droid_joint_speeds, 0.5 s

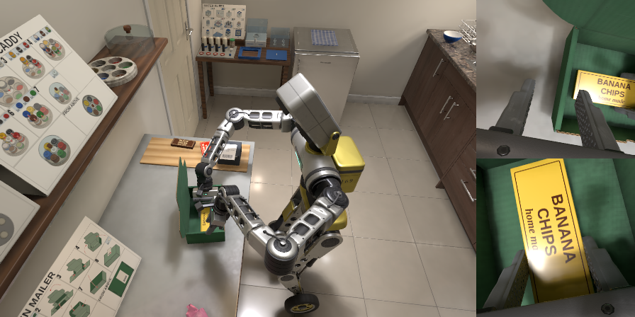R joints 85 21 -108 79 110 -45 -42, 490 13 24, 0 50 -87, 100 -1 0, 56. L joints 106 45 -106 115 76 -73 71, 475 161 156, 39 -1 -92, -3 -100 0, 44. Torso joints 441. Base. Camera 416 799 1156, -6 -70 -71, -100 9 0

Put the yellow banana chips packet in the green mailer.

[-0.01, 0.00, 0.00, 0.00, 0.00, 0.00, 0.00, 0.30, 0.00, 0.00, 0.00, 0.00, 0.00, 0.00, 0.00, 0.60, 0.000, 0.000, 0.000, 0.000]
